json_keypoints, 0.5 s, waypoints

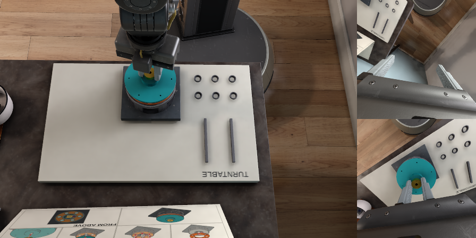R 406 -313 878, 0 0 -100, 47 88 0, 24. L 566 79 1103, 0 0 -100, -17 98 0, 110. Camera 782 -359 1564, -35 11 -93, 21 98 3
{"right": {"points": [406.1, -313.5, 997.6, 396.1, -332.6, 877.5, 416.7, -293.8, 877.6]}, "left": {"points": [566.1, 79.6, 1223.5, 554.8, 143.3, 1103.3, 577.3, 15.2, 1103.7]}}

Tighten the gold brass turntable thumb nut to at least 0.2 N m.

{"right": {"points": [405.9, -313.3, 996.6, 396.3, -314.4, 876.6, 416.2, -312.8, 876.7]}, "left": {"points": [566.4, 79.1, 1222.9, 555.1, 142.8, 1102.7, 577.7, 14.8, 1103.0]}}
